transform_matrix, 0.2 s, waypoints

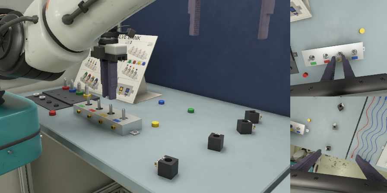R 360 -420 309, 0 0 -100, 0 -100 0, 128. L 442 -12 88, 0 1 -100, -15 -99 -1, 23. Base. Camera -188 -635 339, 77 58 -28, 60 -80 1
right matrix: 1.000 -0.001 -0.001 0.360 -0.001 -1.000 0.001 -0.420 -0.001 -0.001 -1.000 0.309; gripper: 0.128
left matrix: 0.989 -0.150 -0.003 0.442 -0.150 -0.989 0.008 -0.012 -0.004 -0.007 -1.000 0.088; gripper: 0.023
base: 0.000 0.000 0.000

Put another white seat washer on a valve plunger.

right matrix: 1.000 -0.001 -0.001 0.360 -0.001 -1.000 0.001 -0.419 -0.001 -0.001 -1.000 0.309
left matrix: 0.989 -0.150 0.001 0.442 -0.150 -0.989 0.002 -0.017 0.000 -0.002 -1.000 0.082; gripper: 0.018
